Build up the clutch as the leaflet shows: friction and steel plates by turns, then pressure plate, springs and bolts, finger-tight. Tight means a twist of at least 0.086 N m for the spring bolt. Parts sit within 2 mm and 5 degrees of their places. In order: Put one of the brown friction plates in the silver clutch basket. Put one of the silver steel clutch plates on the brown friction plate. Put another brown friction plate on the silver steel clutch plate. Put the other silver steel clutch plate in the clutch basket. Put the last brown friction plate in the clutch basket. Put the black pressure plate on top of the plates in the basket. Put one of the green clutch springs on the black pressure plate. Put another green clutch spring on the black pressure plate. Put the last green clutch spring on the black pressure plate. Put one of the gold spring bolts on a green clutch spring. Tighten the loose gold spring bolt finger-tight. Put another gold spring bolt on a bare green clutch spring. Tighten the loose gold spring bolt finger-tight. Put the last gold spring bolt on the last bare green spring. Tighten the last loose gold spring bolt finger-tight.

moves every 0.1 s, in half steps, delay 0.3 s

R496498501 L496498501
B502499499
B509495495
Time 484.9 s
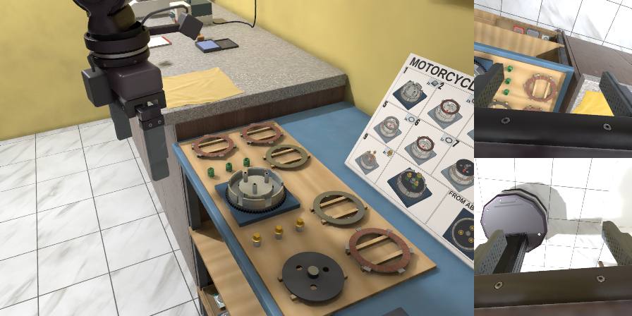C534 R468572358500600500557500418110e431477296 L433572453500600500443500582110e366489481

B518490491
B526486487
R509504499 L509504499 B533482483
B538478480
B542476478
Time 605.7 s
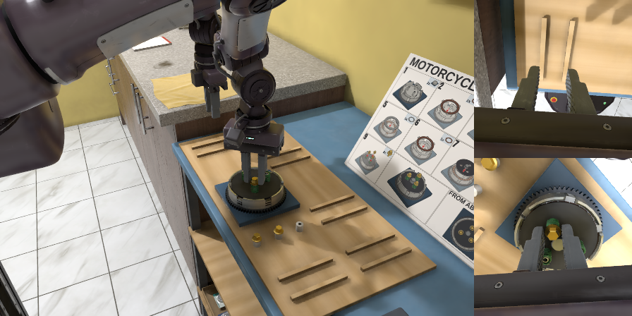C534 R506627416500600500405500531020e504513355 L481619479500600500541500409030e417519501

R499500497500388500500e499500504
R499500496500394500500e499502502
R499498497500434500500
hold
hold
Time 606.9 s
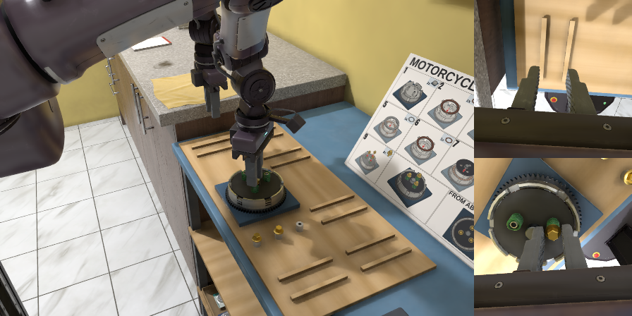C534 R506627416500600500462500408020e504513355 L481619479500600500541500409030e417519501

hold
R499498497502508501500
R499498497502548501500
R499498497500592500500
R499498497500610500500
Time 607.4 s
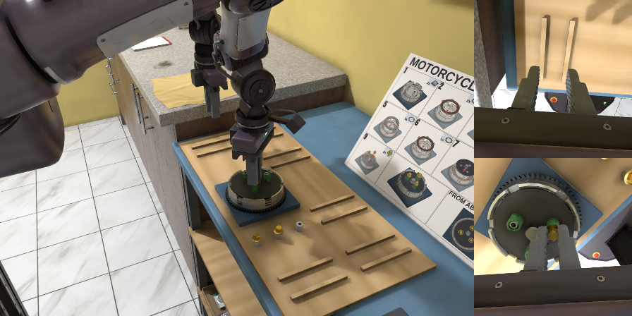C534 R506627416500600500462500408011e504513355 L481619479500600500541500409030e417519501

R499498497502614501500
R499498497502614501500
R499498497500612500500
R499498497500612500500
R499498497500614500500
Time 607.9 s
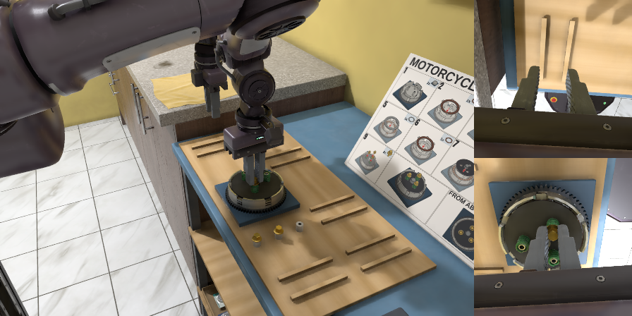C534 R506627416500600500407500463011e507520351 L481619479500600500541500409030e417519501

R498498499500614500500
R499498497500614500500e503512497
R499498497502612501500e500500500
R499498497500612500500e499500504
R499498497500614500500e499504502
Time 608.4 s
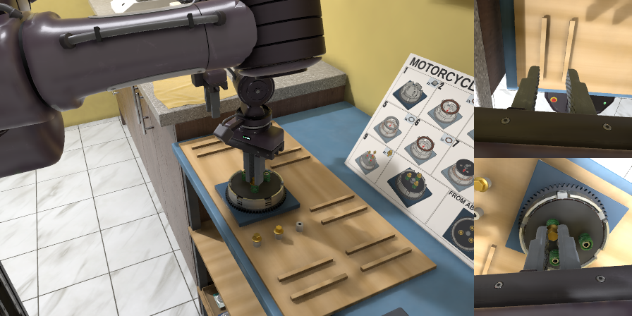C534 R506627416500600500425500566011e509529348 L481619479500600500541500409030e416519501

R499498497500614500500e498500506
R499498497500614500500e498506506
R499498497500614500500e498504506
R499498497500614500500e498502506
R499498497500614500500e498502506
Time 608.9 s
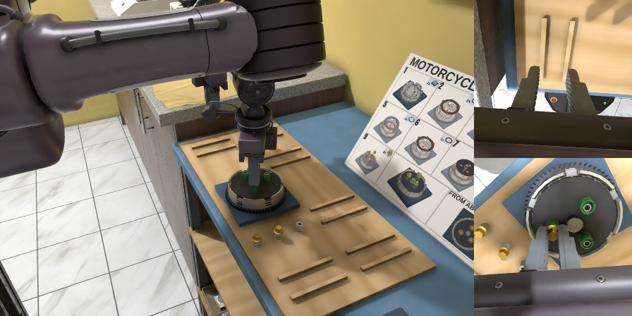C534 R506627416500600500523500597011e509529347 L481619479500600500541500409030e417519501

R499498497500612500500e498504506
R499498497500612500500e498496506
R499498497500614500500e502504501
R499498497500614500500e499504502 Le510496497
R499498497500614500500
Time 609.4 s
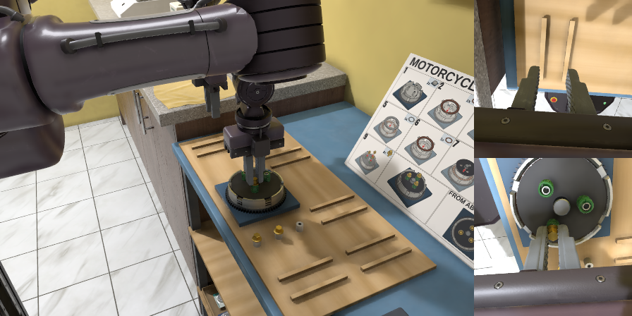C534 R506627416500600500597500525011e509530347 L481619479500600500541500409030e416519501

R499498497500606500500e501520498
R499498497500566500500
R499498497500522500500
hold
hold
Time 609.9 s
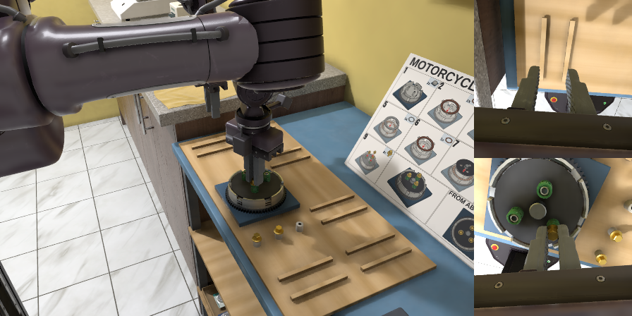C534 R506627416500600500575500434011e509532347 L481619479500600500541500409030e417518501

R499498497500500500510
R499498497500500500509
hold
hold
R499498497500490500500
R499498497500450500500
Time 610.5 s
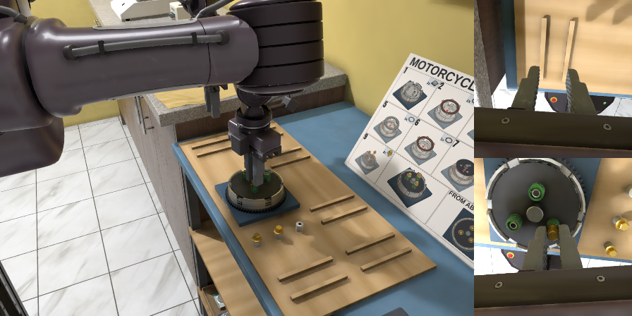C534 R506627416500600500560500420020e509533347 L481619479500600500541500409030e417518501

R497500497500410500500e497480509
R497500497500390500500
R499498497500386500500e495472513
R499496497502386501500
R499498497502386501500e493468514
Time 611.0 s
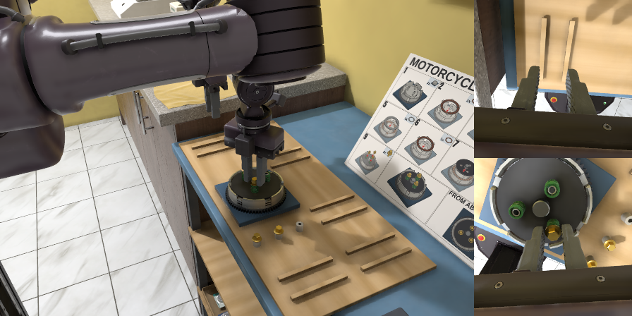C534 R506627416500600500590500457020e509530348 L481619479500600500541500409030e417519501

R499500497500388500500
R501498498501388498500
R499498497501386498500e488466517
R499498497500386500500
R499498497500388500500
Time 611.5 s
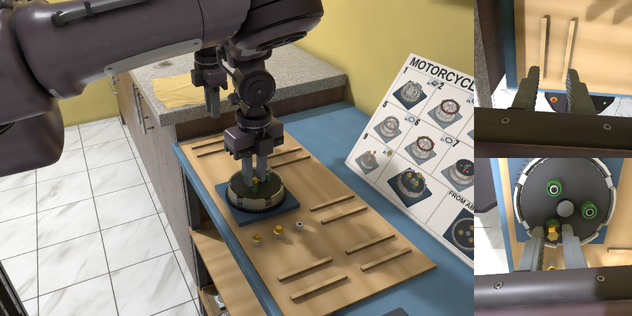C534 R506627416500600500586500551020e508521350 L481619479500600500541500409030e417518501

R499498497500386500500e494486511
R499498496500386500500e498496506
R499500496500388500500e499498504
R499500497500388500500e499502502
R499498497500386500500e500502500
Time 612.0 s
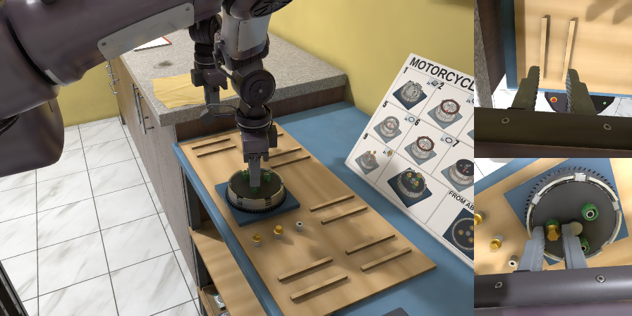C534 R506627416500600500494500600020e505514354 L481619479500600499541500409030e417518501

R499498497502386501500e499502502
R499498497502386501500e499500502
R499498497500386500500e501506503
R499498497501388498500e501504504
R499500497501388498500e499500504
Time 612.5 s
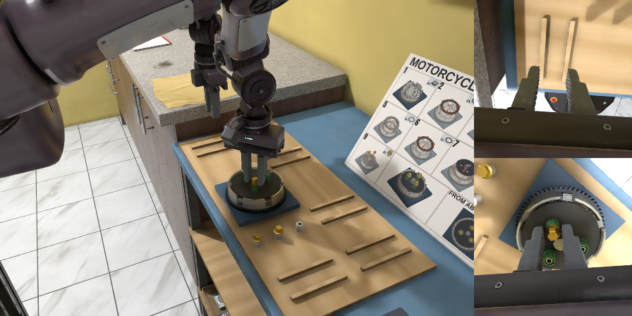C534 R506627416500600500409500541020e504513354 L481619479500600500541500409030e417519501

R499500497500386500500e501506503
R499498497500386500500e501506503
R499498497500396500500e499502504
R499500497500434500500
R499498497
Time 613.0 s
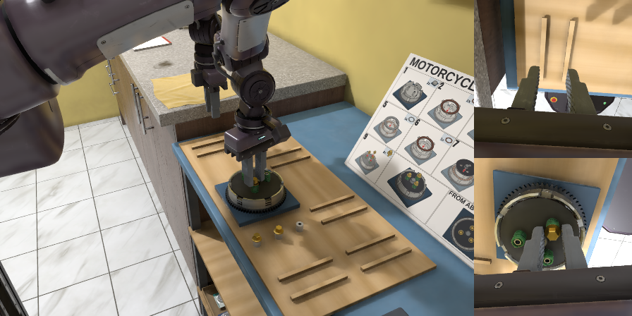C534 R506627416500600500429500430020e504513354 L481619479500600500541500409030e417518501

hold
hold
R499500497500500500480
hold
hold
R499498497
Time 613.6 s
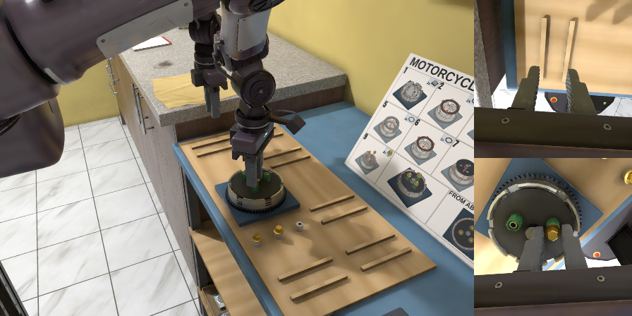C534 R506627416500600500462500408020e504513354 L481619479500600500541500409030e417519501

hold
hold
R499498497500508500500
R499498497500548500500
R499498497500592500500
R499498497500610500500
